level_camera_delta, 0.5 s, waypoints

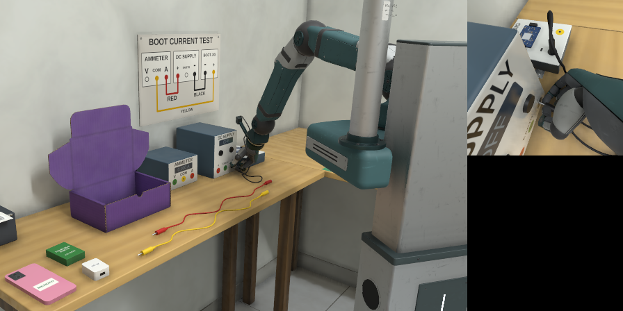R 14 529 1610, -71 70 3, 52 50 70, 0, tips 12 37 105, 19 56 108, 7 45 63. Base. Camera 544, 1 28 96, 100 -3 0

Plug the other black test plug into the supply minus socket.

R492497507501499500501t508520488i505478484m500500500 B500500501
